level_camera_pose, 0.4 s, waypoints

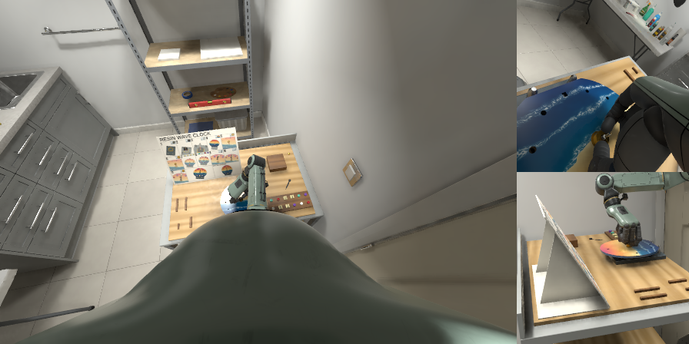R -100 910 391, 1 100 0, -84 1 -54, 6, tips 22 38 129, 24 71 130, 8 53 77, -13 50 69. Base. Camera 968, 0 85 53, 100 0 0
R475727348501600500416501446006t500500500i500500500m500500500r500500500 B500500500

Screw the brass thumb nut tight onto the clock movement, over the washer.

R475728348500600501400500497000t501507497i501493498m500501499
